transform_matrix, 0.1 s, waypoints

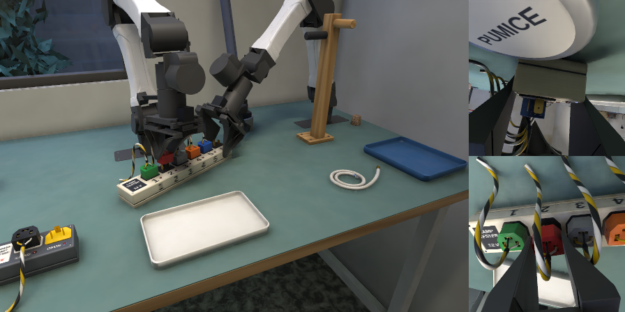R 242 -292 871, 13 -7 -99, -47 88 -12, 31. L 185 -143 824, 32 -65 -69, 90 44 0, 60. Camera 847 -369 1156, -83 34 -45, 39 92 -1
right matrix: -0.874 -0.469 0.129 0.242 -0.479 0.875 -0.067 -0.292 -0.081 -0.120 -0.989 0.871; gripper: 0.031
left matrix: -0.304 0.898 0.318 0.185 0.620 0.440 -0.649 -0.143 -0.723 0.000 -0.691 0.824; gripper: 0.060

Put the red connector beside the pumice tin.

right matrix: -0.883 -0.451 0.131 0.245 -0.461 0.886 -0.060 -0.294 -0.089 -0.113 -0.990 0.876; gripper: 0.021
left matrix: -0.312 0.895 0.320 0.185 0.618 0.447 -0.647 -0.142 -0.722 -0.004 -0.692 0.825; gripper: 0.050
